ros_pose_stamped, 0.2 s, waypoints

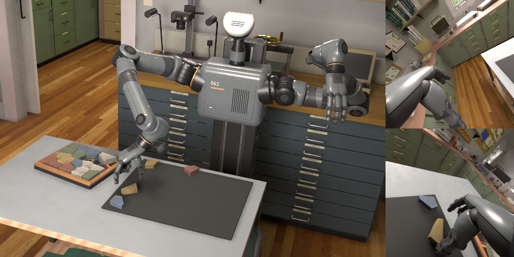R 567 -262 67, 1 -2 -100, 59 -81 2, 53, tips 16 -1 124, 28 93 126, 6 44 75, -13 40 67. L 370 402 384, 0 0 -100, -96 -29 0, 96, tips 17 13 122, 29 -106 123, 6 -107 125, -18 -107 121. Base. Camera 1947 373 990, -87 -25 -42, -30 95 6
right_pose: {position: {x: 0.5668, y: -0.2624, z: 0.0671}, orientation: {x: 0.951, y: 0.309, z: 0.000, w: 0.008}}
right_gripper: {position: 0.0532}
right_thumb: {thumb_x: 0.0162, thumb_y: -0.0013, thumb_z: 0.1239}
right_index: {index_x: 0.0278, index_y: 0.0930, index_z: 0.1255}
right_middle: {middle_x: 0.0056, middle_y: 0.0439, middle_z: 0.0748}
right_ring: {ring_x: -0.0131, ring_y: 0.0401, ring_z: 0.0666}
left_pose: {position: {x: 0.3704, y: 0.4017, z: 0.3837}, orientation: {x: 0.803, y: -0.595, z: 0.000, w: 0.001}}
left_gripper: {position: 0.0960}
left_thumb: {thumb_x: 0.0169, thumb_y: 0.0127, thumb_z: 0.1220}
left_index: {index_x: 0.0291, index_y: -0.1060, index_z: 0.1235}
left_middle: {middle_x: 0.0056, middle_y: -0.1069, middle_z: 0.1246}
left_ring: {ring_x: -0.0180, ring_y: -0.1070, ring_z: 0.1210}
base: {forward: 0.0000, left: 0.0000, turn_left: 0.000}

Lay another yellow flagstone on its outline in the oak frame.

right_pose: {position: {x: 0.5684, y: -0.2568, z: 0.0580}, orientation: {x: 0.946, y: 0.325, z: 0.001, w: 0.007}}
right_gripper: {position: 0.0534}
right_thumb: {thumb_x: 0.0163, thumb_y: -0.0021, thumb_z: 0.1238}
right_index: {index_x: 0.0274, index_y: 0.0932, index_z: 0.1255}
right_middle: {middle_x: 0.0056, middle_y: 0.0439, middle_z: 0.0749}
right_ring: {ring_x: -0.0133, ring_y: 0.0400, ring_z: 0.0659}
left_pose: {position: {x: 0.3704, y: 0.4011, z: 0.3840}, orientation: {x: 0.803, y: -0.595, z: 0.000, w: 0.000}}
